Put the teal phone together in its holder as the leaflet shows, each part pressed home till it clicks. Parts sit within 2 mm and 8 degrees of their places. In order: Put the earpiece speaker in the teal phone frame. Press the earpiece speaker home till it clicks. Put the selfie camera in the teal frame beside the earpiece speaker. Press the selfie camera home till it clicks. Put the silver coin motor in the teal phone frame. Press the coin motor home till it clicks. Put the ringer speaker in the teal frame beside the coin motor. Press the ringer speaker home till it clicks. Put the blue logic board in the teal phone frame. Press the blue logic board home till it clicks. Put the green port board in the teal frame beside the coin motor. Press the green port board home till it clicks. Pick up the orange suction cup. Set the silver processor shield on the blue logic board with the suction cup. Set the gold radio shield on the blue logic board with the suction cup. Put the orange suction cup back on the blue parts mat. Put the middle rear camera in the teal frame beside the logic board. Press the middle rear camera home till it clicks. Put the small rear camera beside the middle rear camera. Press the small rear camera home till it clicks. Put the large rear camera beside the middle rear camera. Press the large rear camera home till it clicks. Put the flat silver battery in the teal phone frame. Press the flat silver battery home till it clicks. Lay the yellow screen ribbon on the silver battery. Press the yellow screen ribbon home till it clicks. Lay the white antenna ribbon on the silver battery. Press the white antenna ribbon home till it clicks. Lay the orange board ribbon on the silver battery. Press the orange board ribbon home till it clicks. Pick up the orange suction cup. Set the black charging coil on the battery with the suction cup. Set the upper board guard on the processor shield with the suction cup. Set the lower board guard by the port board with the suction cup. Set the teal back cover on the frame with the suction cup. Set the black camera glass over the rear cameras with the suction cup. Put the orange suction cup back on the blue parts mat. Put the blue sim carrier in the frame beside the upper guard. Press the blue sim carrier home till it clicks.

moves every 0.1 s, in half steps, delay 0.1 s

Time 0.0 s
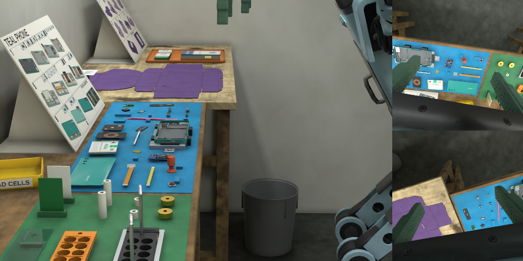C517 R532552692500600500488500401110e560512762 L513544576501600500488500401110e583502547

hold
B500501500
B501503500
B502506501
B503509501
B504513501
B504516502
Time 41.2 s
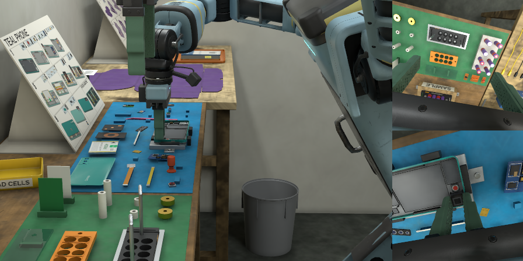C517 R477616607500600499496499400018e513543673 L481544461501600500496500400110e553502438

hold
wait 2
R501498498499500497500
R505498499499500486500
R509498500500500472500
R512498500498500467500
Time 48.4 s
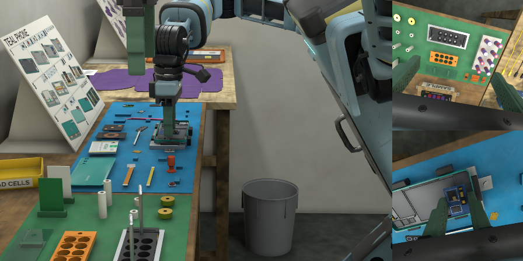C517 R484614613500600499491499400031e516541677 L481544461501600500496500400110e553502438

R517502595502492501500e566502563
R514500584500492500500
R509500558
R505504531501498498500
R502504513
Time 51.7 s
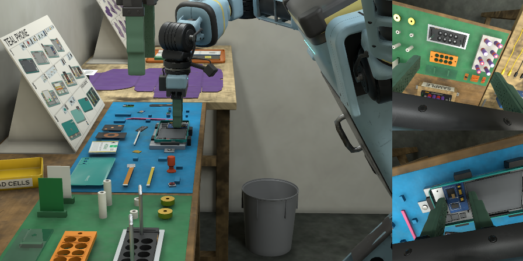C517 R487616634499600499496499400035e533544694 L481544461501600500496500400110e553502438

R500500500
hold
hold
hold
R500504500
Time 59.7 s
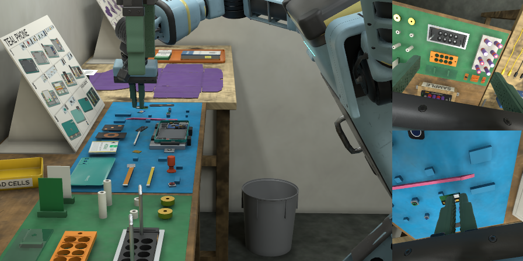C517 R460613665500595531400499503008e524542686 L481544461501600500496500400110e553502438

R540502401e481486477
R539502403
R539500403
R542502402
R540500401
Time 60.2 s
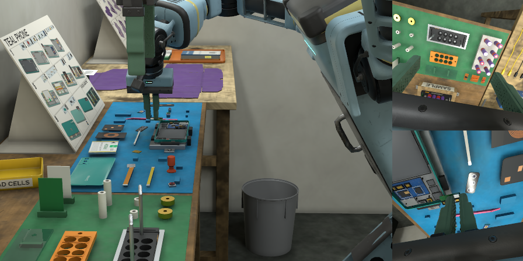C517 R472614639501595531400500503008e519540680 L481544461501600500496500400110e553502438

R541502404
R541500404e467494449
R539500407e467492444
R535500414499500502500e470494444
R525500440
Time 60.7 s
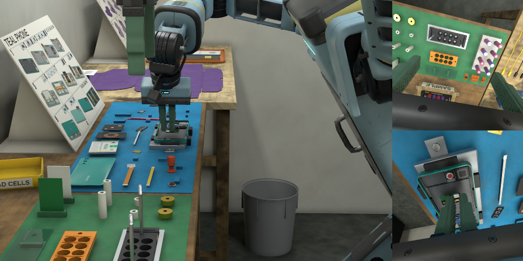C517 R483614613501595531400500504005e509539666 L481544461501600500496500400110e553502438

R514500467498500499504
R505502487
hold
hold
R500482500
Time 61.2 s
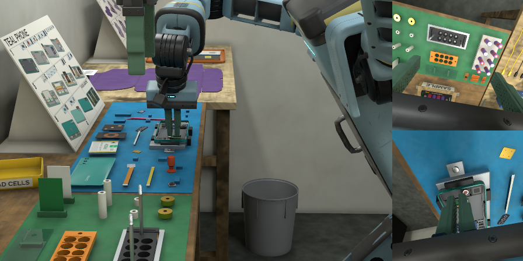C517 R486614607501595530400500504006e506539660 L481544461501600500496500400110e553502438

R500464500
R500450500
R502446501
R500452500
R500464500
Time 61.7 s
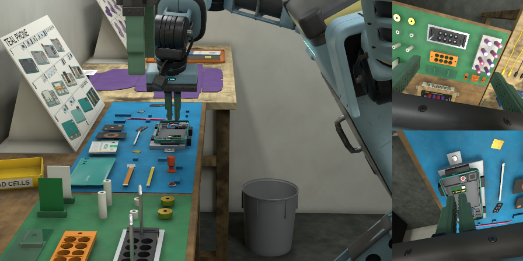C517 R486603606501595530400500503006e508534661 L481544461501600500496500400110e553502438

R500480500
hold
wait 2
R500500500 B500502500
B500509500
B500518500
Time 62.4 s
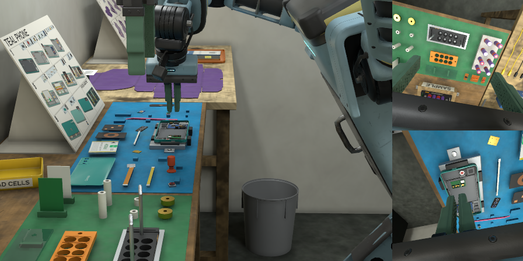C517 R486599606501595530400500504006e508532661 L481544461501600500496500400110e553502438

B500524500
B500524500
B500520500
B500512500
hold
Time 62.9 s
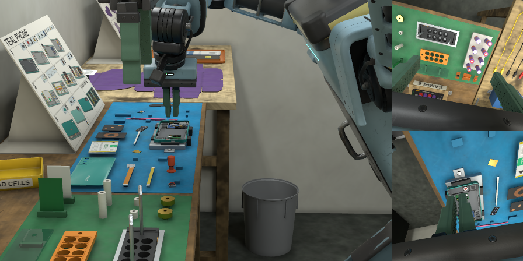C517 R485599595501595530400500503006e508532650 L480545449501600500496500400110e552502427

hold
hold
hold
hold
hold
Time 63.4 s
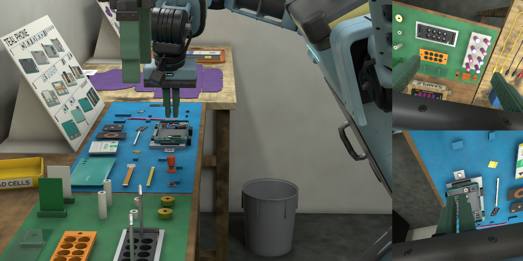C517 R485599595501595530400500504006e508532649 L480544449501600500496500400110e552502426

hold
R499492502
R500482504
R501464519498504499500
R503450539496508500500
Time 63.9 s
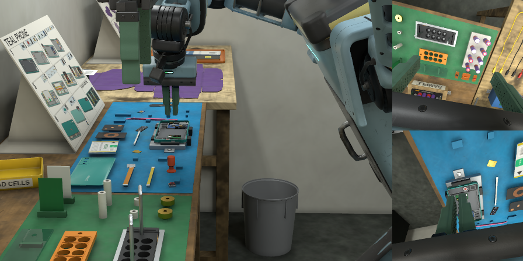C517 R485598595501595530400500504006e508531650 L480544449501600500496500400110e552502426

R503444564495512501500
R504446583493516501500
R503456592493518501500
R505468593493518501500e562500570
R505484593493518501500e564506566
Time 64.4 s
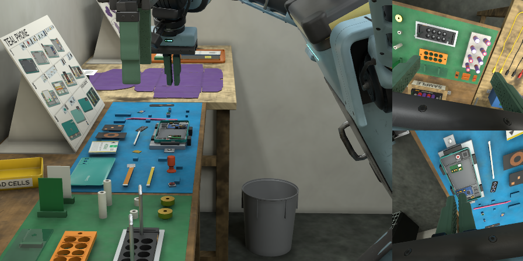C517 R486584612503597524401500516006e520528666 L480544449501600500496500400110e552502426

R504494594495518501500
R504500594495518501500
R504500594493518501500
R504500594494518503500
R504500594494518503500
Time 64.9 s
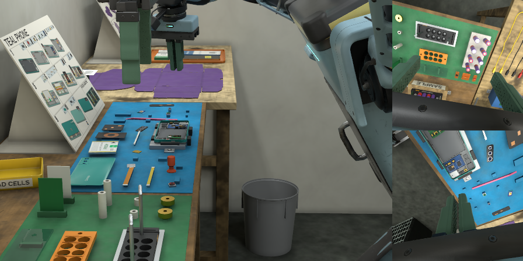C517 R487582635506598517405500531006e538533683 L480544449501600500496500400110e552502426

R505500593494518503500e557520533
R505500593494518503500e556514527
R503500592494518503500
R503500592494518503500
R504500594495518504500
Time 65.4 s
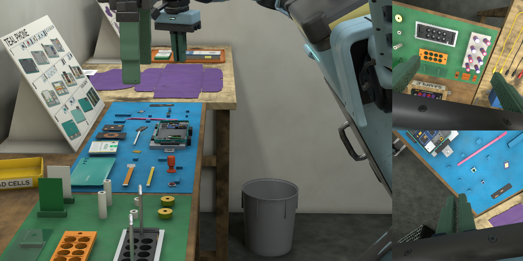C517 R488581663505600509412500548006e553539691 L480544449501600500496500400110e552502426

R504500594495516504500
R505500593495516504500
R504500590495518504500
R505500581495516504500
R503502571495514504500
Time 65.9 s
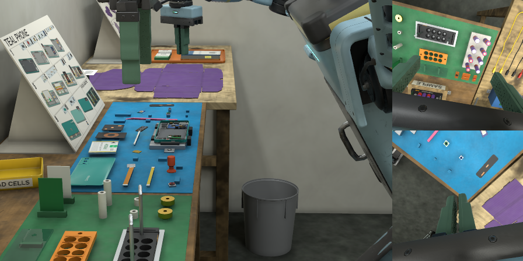C517 R489581686502600503420500560006e562544695 L480544449501600500496500400110e552502426

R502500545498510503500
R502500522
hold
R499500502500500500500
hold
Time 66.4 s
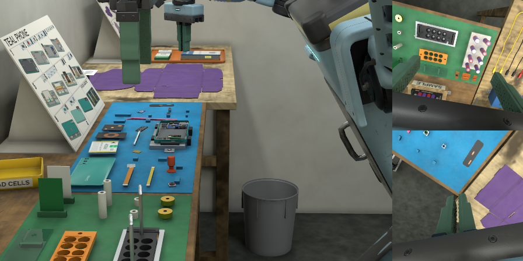C517 R489582699500600500426500567006e564545695 L480544449501600500496500400110e552502426

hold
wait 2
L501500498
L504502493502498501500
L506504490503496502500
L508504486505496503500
